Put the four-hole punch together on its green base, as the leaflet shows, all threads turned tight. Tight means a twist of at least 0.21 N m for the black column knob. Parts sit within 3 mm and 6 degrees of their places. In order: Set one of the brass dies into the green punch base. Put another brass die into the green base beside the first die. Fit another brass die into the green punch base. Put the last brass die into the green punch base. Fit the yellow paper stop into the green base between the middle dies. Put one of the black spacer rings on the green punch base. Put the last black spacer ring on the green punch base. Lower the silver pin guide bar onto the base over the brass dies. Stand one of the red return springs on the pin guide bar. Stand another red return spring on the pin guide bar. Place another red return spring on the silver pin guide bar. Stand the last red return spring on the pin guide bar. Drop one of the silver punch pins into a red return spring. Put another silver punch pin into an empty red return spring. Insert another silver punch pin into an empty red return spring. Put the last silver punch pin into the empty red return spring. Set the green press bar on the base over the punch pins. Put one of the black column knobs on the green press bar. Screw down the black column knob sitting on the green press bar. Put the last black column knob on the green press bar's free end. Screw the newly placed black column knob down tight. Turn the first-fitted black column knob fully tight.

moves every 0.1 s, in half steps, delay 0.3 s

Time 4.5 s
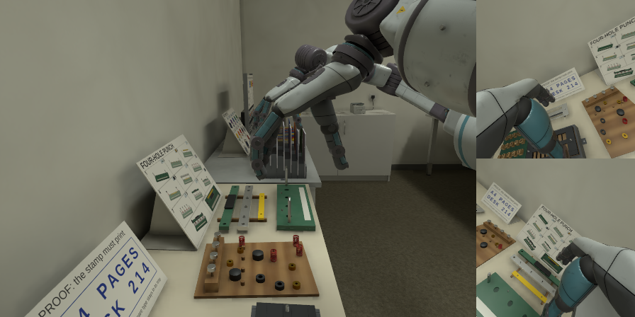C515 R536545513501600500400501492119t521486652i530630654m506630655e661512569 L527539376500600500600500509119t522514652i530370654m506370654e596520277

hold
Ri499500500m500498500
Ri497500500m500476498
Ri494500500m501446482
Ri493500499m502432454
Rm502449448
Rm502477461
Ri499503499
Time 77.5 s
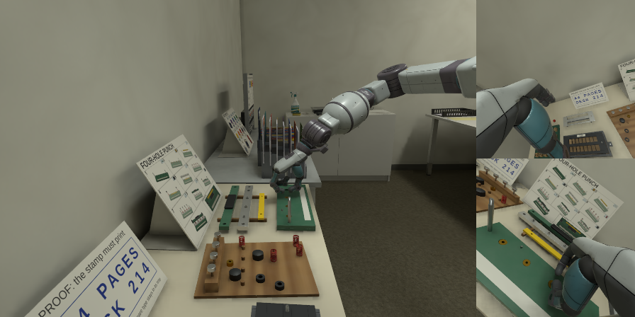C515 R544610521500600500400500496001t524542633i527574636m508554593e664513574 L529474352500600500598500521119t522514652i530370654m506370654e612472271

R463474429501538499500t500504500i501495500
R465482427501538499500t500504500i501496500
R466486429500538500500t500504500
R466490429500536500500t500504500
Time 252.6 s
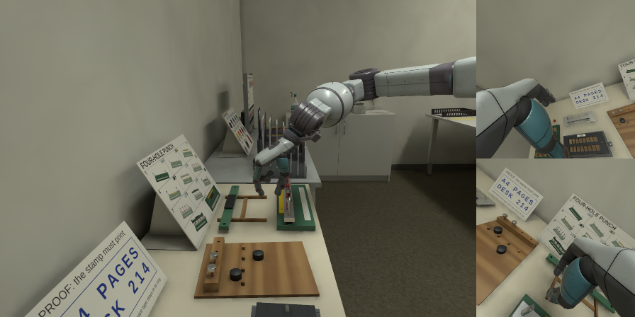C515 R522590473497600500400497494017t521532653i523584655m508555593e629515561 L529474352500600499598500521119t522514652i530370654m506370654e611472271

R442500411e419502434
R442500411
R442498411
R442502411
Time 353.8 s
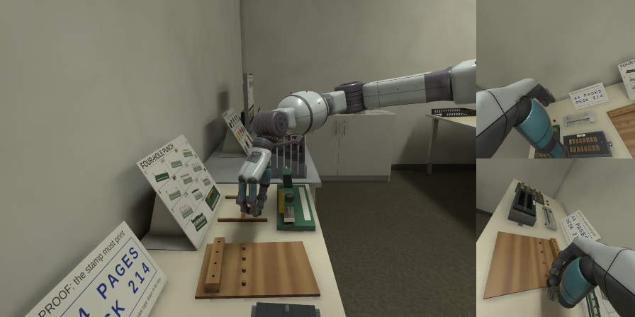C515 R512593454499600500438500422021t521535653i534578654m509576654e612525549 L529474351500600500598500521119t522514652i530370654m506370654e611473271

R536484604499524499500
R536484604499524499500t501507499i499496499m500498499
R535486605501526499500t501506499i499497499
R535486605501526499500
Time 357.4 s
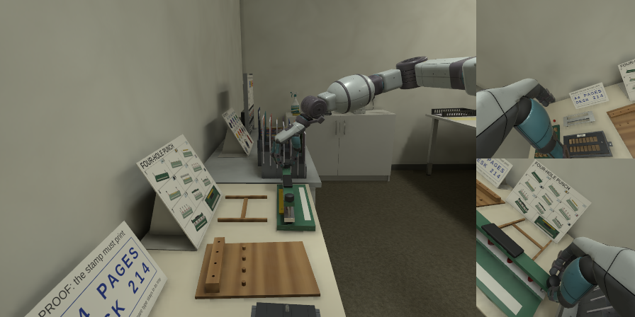C515 R549591553500600501400500493022t521535653i534578654m509576654e683506576 L529474352500600500598500521119t522514652i530370654m506370654e611473272

R500502500499548499500i500496499
R500502500500558500500t501508498
R500502500501562501500t502509498i500495499m500497499
R500502500501570501500t502510498i499495499
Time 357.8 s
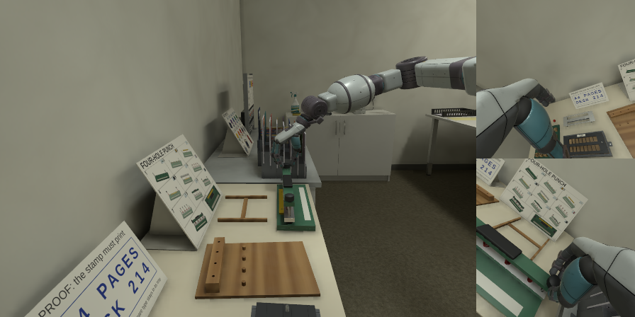C515 R549591553501600500400501505022t520535653i534578654m509576654e682506576 L529474352500600500598500521119t522514652i530370654m506370654e611473272

R499502499500580500500t502509498
R497502500500592500500
R497502500501602499500
R497502500501608499500t502508498i499496499
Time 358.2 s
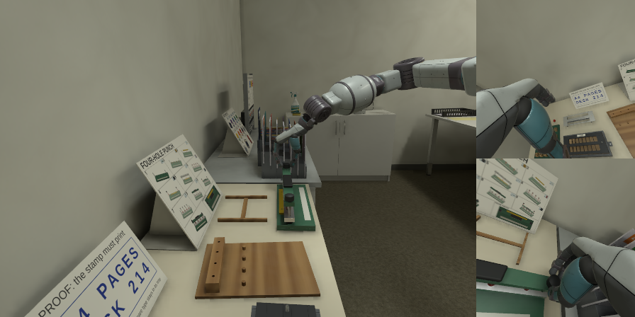C515 R549591553500600500413500550021t520536653i534578654m509577654e679506575 L529474351500600500598500521119t522514652i530370654m506370654e611473272

R497502500501610499500i499497499e389530477
R497502500501612496500
R497502500501612496500
R497502500501584496500t502504499i500499500m500499500
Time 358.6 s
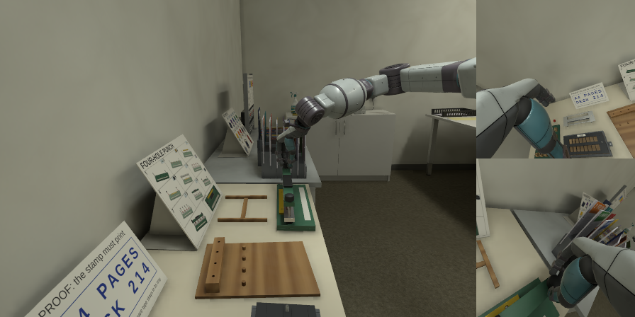C515 R549591553498600499470501595022t520534653i534577654m509576654e664511574 L529474351500600499598500521119t522514652i530370654m506370654e611473272

R497500500501540496500t501500500i501500500m500501500
Ri500501500
R499502501t501499500i500501500
Rt501499500i500502500m500501500
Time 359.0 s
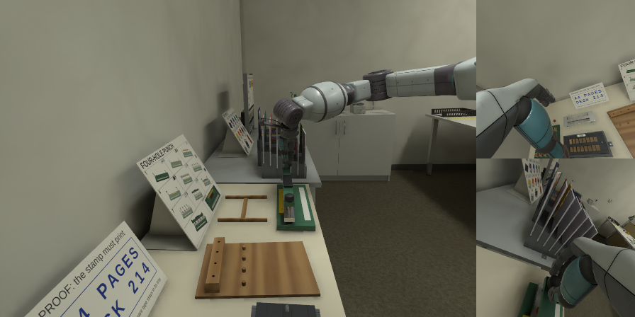C515 R549591553499600499535501594022t519534653i534577654m509576654e645517568 L529474351500600499598500521119t522514652i530370654m506370654e611473272

Rt501498500i500502500m500502500
Rt501495500i500506500m500507500
Rt502495500i500507500m500510500
Rt501497500m500507500
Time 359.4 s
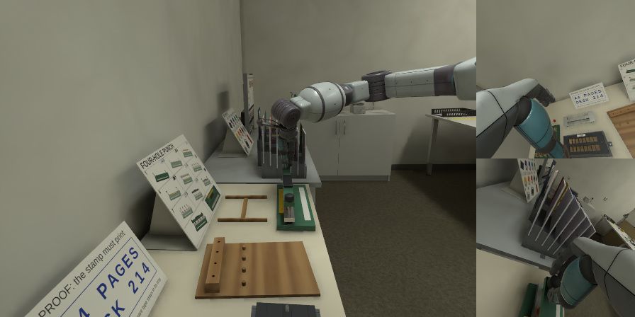C515 R549591553500600500537500593026t519532653i534579654m509578654e643517568 L529474352500600500598500521119t522514652i530370654m506370654e611473271

Rt501500500
Rt501502500
hold
R500502500500474500500
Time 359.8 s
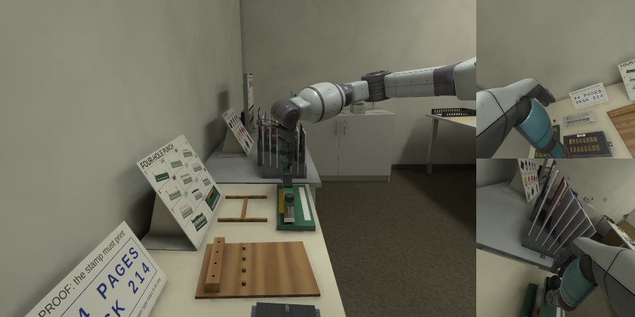C515 R549591553500600500537500593038t521528653i534586654m509587654e643517568 L529474352500600500598500521119t522514652i530370654m506370654e611473271

R500502500501434501500
R501500501501408501500
R503496500501400501500
R503496500501400501500
R501500501499400501500
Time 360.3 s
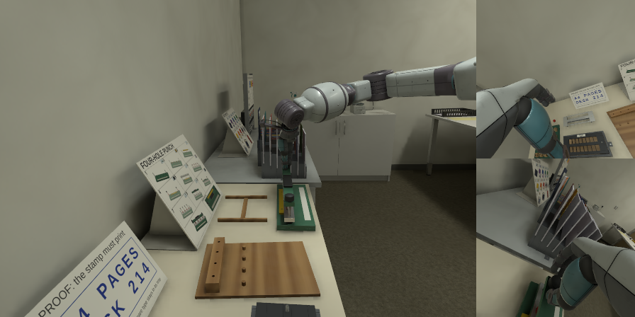C515 R548592553500600500516500599036t521529653i534586654m509587654e648516569 L528475351501600500598500521119t522514652i530370654m506370654e611473271

R500500500499400501500
R501498501497402503500e588474512
R501496501497408503500
R500496503499420504500
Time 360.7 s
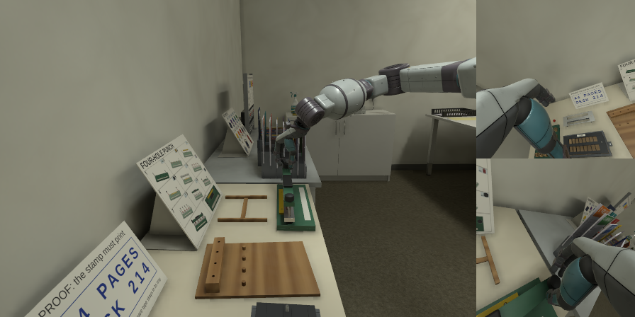C515 R549591553501600501454500589036t521529653i534586654m509587654e666511574 L529474352500600500598500521119t522514652i530370654m506370654e611473271

R499496501497430503500
R501500501496436502500e523496502
R499500501497440503500
R497498503497442503500
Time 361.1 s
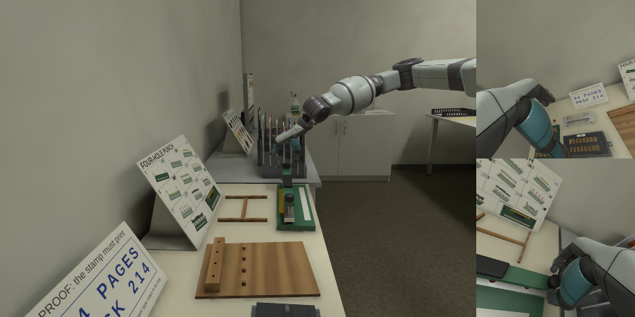C515 R549591553501600502406501534036t521529653i534586654m509587654e680506575 L529474352500600500598500521119t522514652i530370654m506370654e611473272

R500502503497444500500
R499498501499444501500
R499500501500444500500
R497500500499442499500
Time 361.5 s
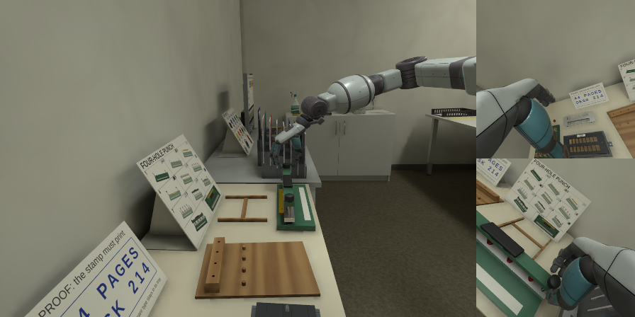C515 R549592553501600501401501490036t521530653i534586654m509587654e682506576 L529474352500600500598500521119t522514652i530370654m506370654e611473271

R497498500499438499500
R497498500497430500500
R499500499499426499500
R499500499499448499500
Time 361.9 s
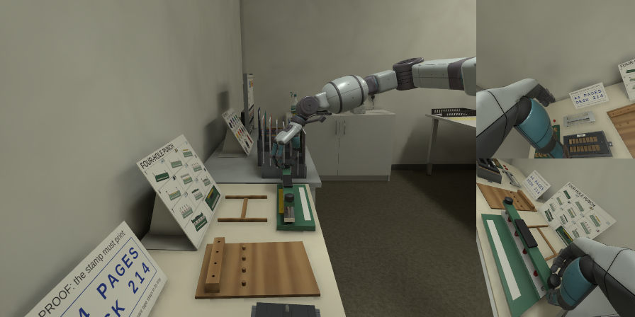C515 R549592553500600501413501451036t521530653i534586654m509587654e678507575 L529474352500600500598500521119t522514652i530370654m506370654e611473271

hold
hold
R500498500500500500500
R500498500t500504500i500496500m500496500
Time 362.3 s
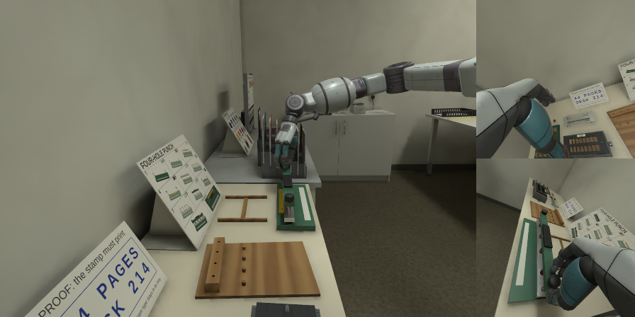C515 R548592553499600500444500417036t521530653i534586654m509587654e668510574 L529474352500600499598500521119t522514652i530370654m506370654e611473271

hold
Rt500504500i500496500
Rt500503500i500496500m500496500
Rt500503500i500496500m500496500
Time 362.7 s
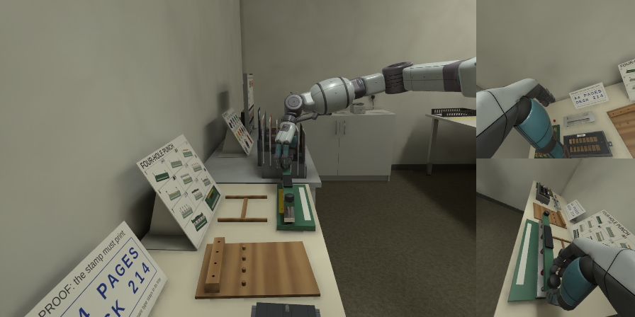C515 R549591553500600500445500416036t521530653i534586654m509587654e667510574 L529474351500600500598500521119t522514652i530370654m506370654e611473271

Rt500503500m500496500
Rt500499500i499500500m500501500
Rt500504499i499498499m500500499
Rt501508498i499496499m500498499
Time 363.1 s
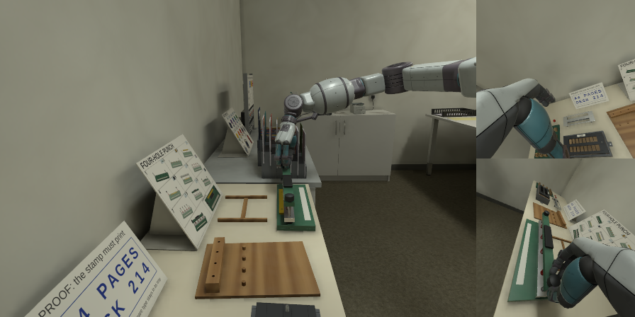C515 R548591553500600500445500416027t522534653i534581654m509582654e667510574 L529474352500600500598500521119t522514652i530370654m506370654e611473272

R500500500500504500500t501511498i499495499m500496499
R500500500500530500500t501510498
R500500500500560500500t501511497i499494498m500496499
R500498500500572500500i499493498
R500498500499566501500t501512497i499492498m499495499e550490506
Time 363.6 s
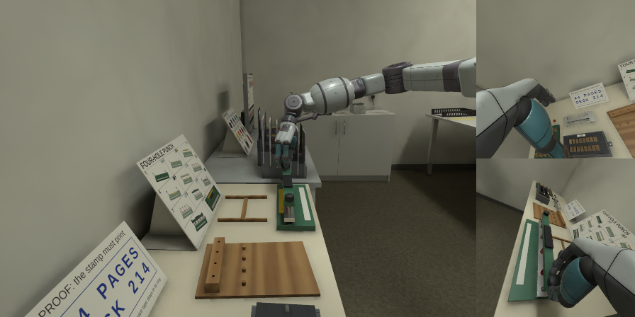C515 R549591553500600500445500417022t522536653i533579654m509579653e668510574 L529474352500600500598500521119t522514652i530370654m506370654e611473272

R500500500500560503500
R499500499500558503500
R500498500500556500500m500497499
R500500500500556500500
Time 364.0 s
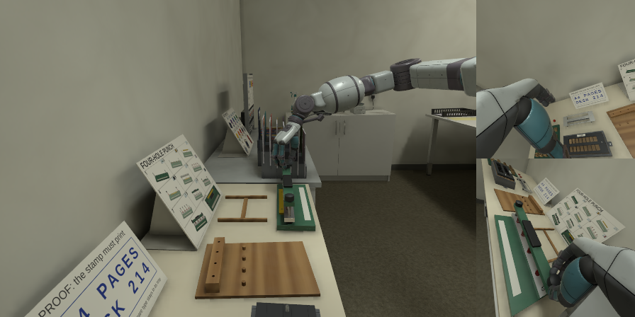C515 R549591553501600500414501450021t521537652i533579654m509578653e677507575 L529474351500600500598500521119t522514652i530370654m506370654e611473272

R499500499499556501500
R499498499500558503500t502511498i499494499
R499500499501562501500m500498499
R497500500500566500500t503510498i499495499
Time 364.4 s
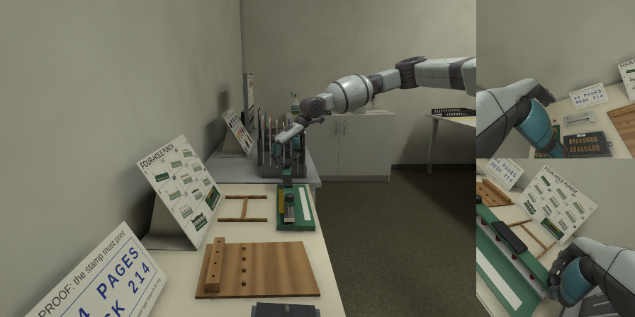C515 R549592553501600500401501489020t521537653i533578654m509577654e682505575 L529474352500600500598500521119t522514652i530370654m506370654e611473272

R497500500500572500500t503509498i499496499
R497500500500582500500t503507499i500497499m500499500
R497500500501592499500t502506499i500498499m500501500
R497500500501598499500t502505499
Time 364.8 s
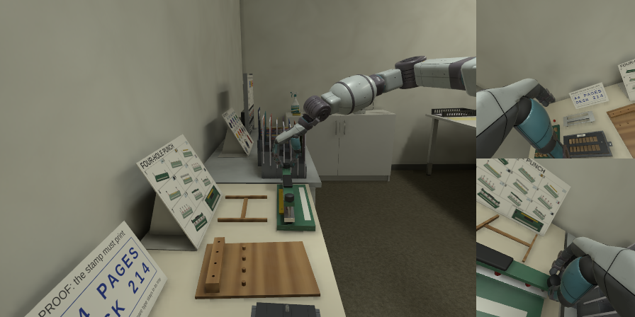C515 R549591553500600500404500527021t520536653i533578655m509577654e681505575 L529474352500600500598500521119t522514652i530370654m506370654e611473272

R497500500501600499500t502505499e401532485
R497502500501602496500
R497500500501602496500t503509498m500499500e389524471
R500504500500602494500t504512497m500498499
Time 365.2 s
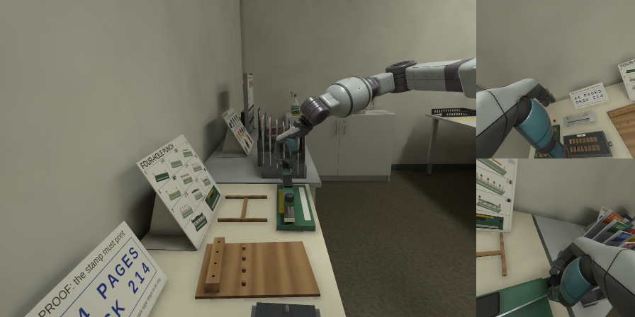C515 R549591553499600499444500583022t520535653i534578654m509577654e669510574 L529474351500600499598500521119t522514652i530370654m506370654e611473272

R497500500501590496500t502507499m500499500
R499502501503552494500t500501500i500499500
R499500501501518496500t500498500i500501500m500501500
Rt501498500
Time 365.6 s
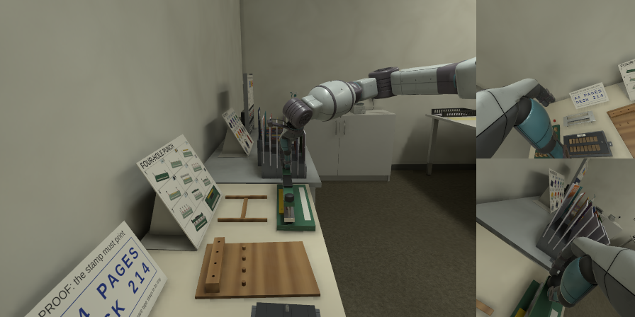C515 R549591553498600499514501599022t520535653i534577654m509578654e650515570 L529474351500600499598500521119t522514652i530370654m506370654e611473272

Rt501498500i500502500m500502500
Ri500502500
Rt501496500i500504500m500504500
Rt501495500i500507500m500506500
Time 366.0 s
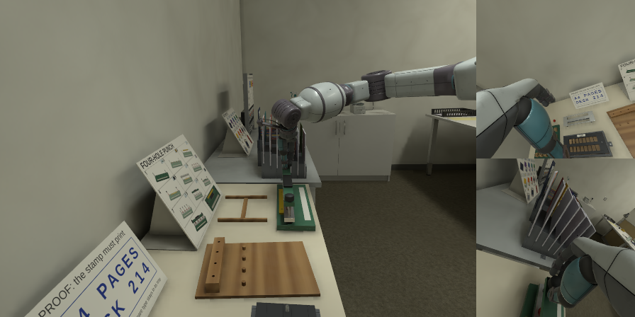C515 R548591553499600501537500593025t519532653i534578654m509579654e643517568 L529474352500600500598500521119t522514652i530370654m506370654e611473272

Rt501497500
Rm500504501
Rt501501500
hold
